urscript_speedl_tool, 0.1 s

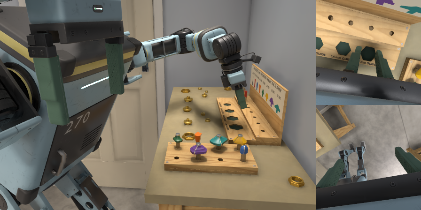R -89 95 305, 0 100 -1, -38 -1 -92, 110. L 284 292 812, 31 95 -3, -12 0 -99, 30. Base. Camera 396, -1 33 94, 100 4 0

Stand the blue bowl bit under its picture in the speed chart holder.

speedl(in_tool([0.000, 0.000, 0.000, 0.00, 0.00, 0.00]), a=5) # right
rq_move(0) # right
speedl(in_tool([-0.047, 0.230, -0.012, 0.00, 0.00, 0.00]), a=5) # left
rq_move(184) # left
set_base([0.000, 0.000, 0.00])
